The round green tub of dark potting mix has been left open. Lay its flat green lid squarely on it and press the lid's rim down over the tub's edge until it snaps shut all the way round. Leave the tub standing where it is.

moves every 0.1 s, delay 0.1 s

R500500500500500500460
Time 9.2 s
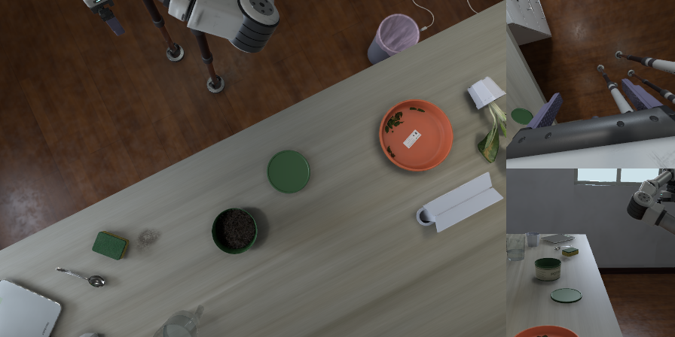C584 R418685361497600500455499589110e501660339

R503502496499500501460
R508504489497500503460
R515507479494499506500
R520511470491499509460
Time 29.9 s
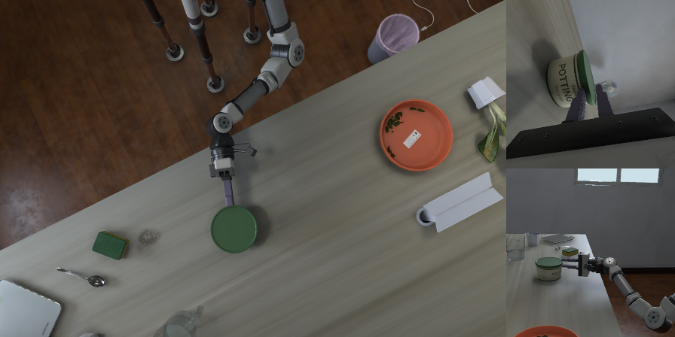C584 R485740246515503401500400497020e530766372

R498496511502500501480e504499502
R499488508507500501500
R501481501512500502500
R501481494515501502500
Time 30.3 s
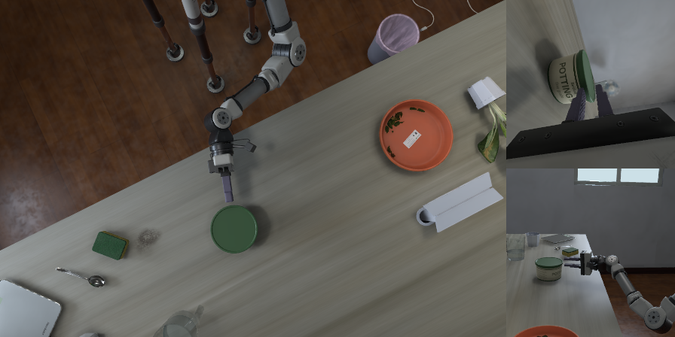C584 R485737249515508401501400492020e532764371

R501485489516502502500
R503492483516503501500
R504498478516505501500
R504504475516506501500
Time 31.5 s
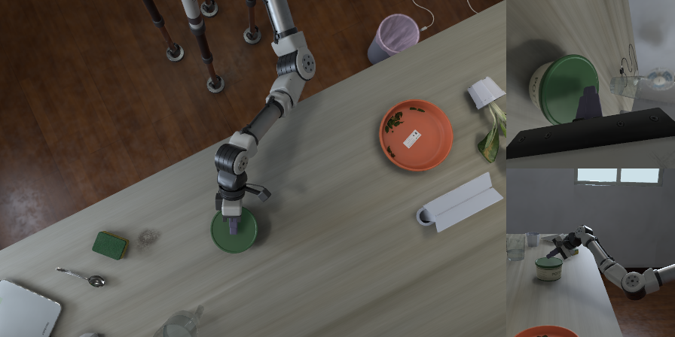C584 R488734228498560420499420440000e533733346

hold
R500505500
R500509500
R500510500
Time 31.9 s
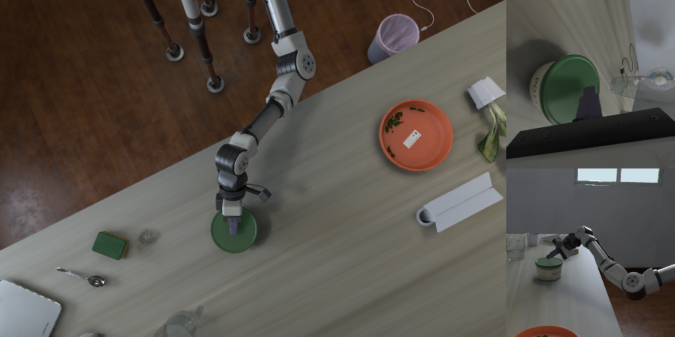C584 R488736228498561420499420439000e533734346

R500509500
R500510500
R500511500
R499515500
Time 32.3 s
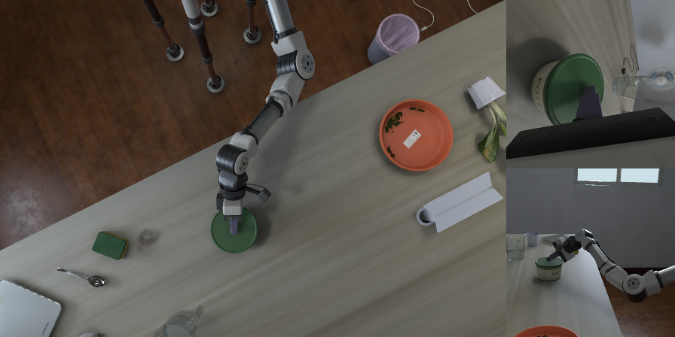C584 R488738228498559420499420441000e532736347

R499518500
R499518499
hold
hold
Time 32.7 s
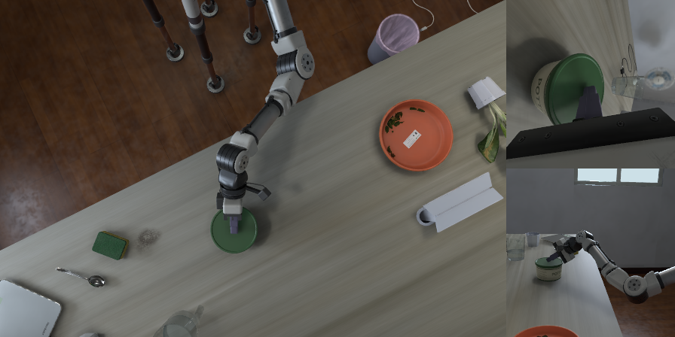C584 R488739228498558418499418442000e533737348

R499519499
R500521500
hold
R500521499
hold
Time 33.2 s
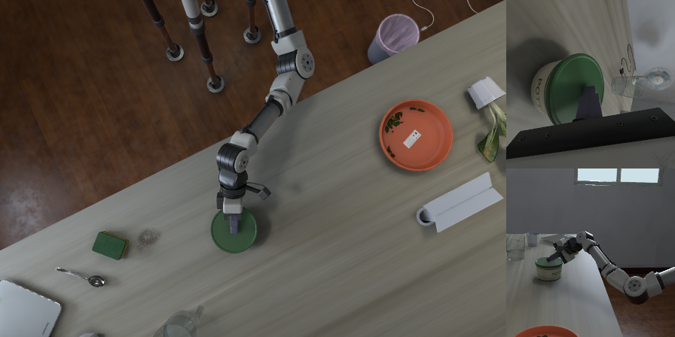C584 R488739228498557418499418443000e533738348

hold
R500524499
R500526499
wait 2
R499517499
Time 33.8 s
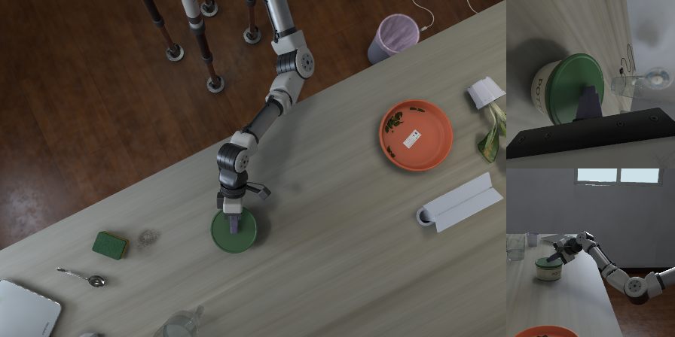C584 R488739228498556417499417444000e533738349

R499507499
R499494499
R499480501503500500540
R500467509500500500540
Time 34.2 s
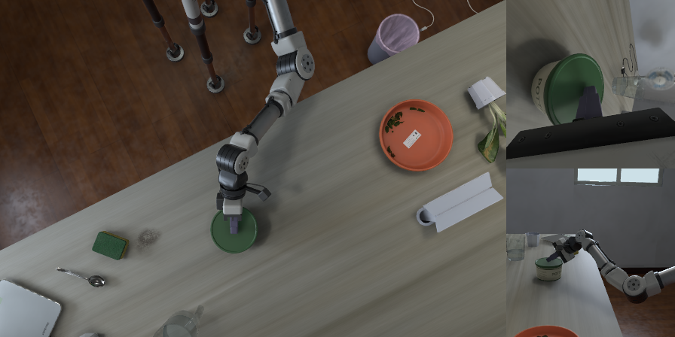C584 R488738228498560420499420440000e532736347

R500464520499500500540
R501469532498500500540
R501474541497500500540e519506513
R501477543496500500540
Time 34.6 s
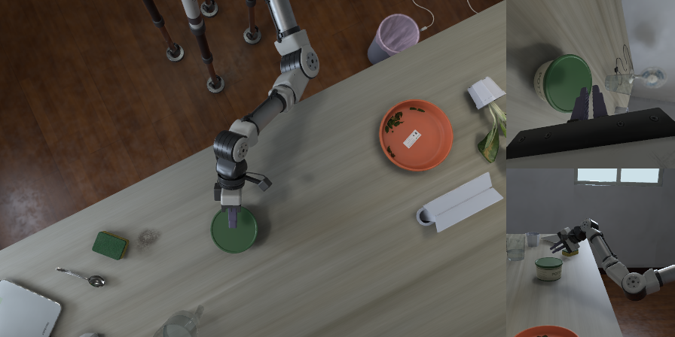C584 R488724236498558419499419442016e536733348

R500479540496500500539
R500484531497500500500
R501489520
R500495510
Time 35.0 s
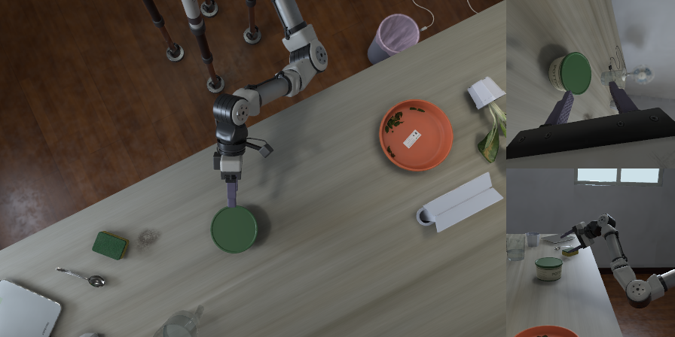C584 R488715253498553415499415447069e542737353

hold
hold
hold
hold
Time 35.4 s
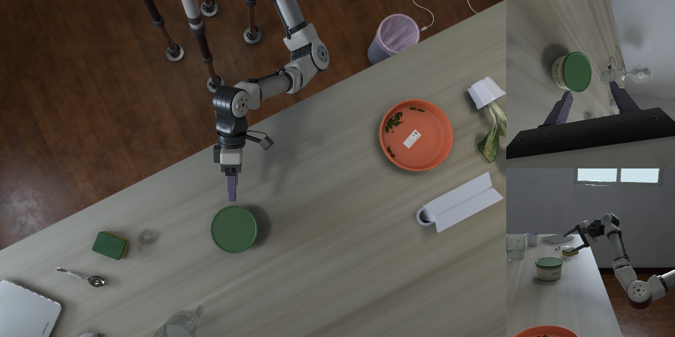C584 R488713256498553415499415447069e543737353

R500500500
hold
hold
hold
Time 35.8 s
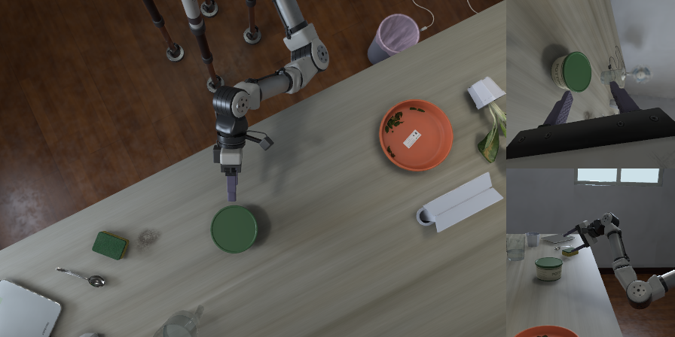C584 R488713256498553415499415447069e543737353

hold
hold
hold
hold
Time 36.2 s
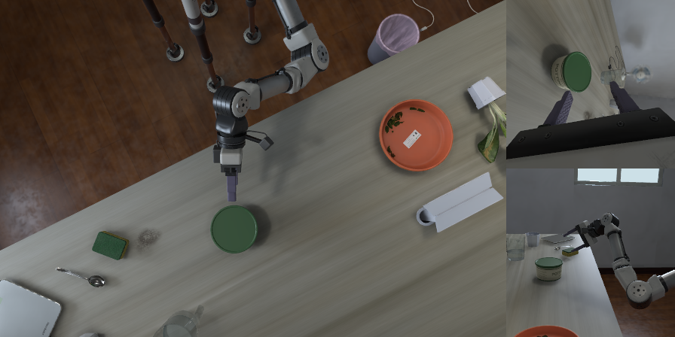C584 R488713256498553415499415447069e543737353

done
